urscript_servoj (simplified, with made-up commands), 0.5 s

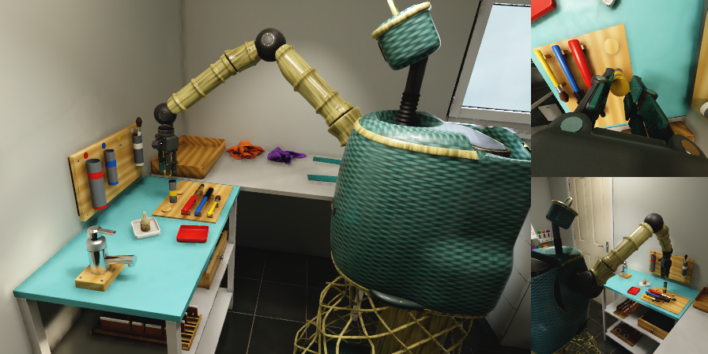R joints 134 21 9 86 -27 -51 -49, 837 -360 174, 0 1 -100, 84 -54 0, 28. Torso joints 624. Base. Camera 380 900 731, 3 -91 -40, -100 -7 7
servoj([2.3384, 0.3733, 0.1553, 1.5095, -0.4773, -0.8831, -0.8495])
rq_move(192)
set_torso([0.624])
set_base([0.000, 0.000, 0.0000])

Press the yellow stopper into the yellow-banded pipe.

servoj([2.3269, 0.3929, 0.1377, 1.5265, -0.4886, -0.8510, -0.8594])
rq_move(254)
set_base([0.000, 0.000, -0.0001])
